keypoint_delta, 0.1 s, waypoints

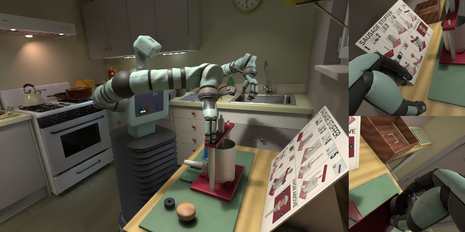R 102 229 538, 0 100 1, -25 1 -97, 28, tips 12 18 105, 18 59 105, 3 58 105. L 341 187 911, -33 94 -9, -27 0 96, 39, tips 13 -13 104, 18 -65 106, 4 -65 105. Base. Camera 448, -2 28 96, 100 6 0

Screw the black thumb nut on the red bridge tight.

R501499501502501480494500513t502504499i500498500m500501500 L500500499499500504502500495t500500500i500499500m500499500 B500500500
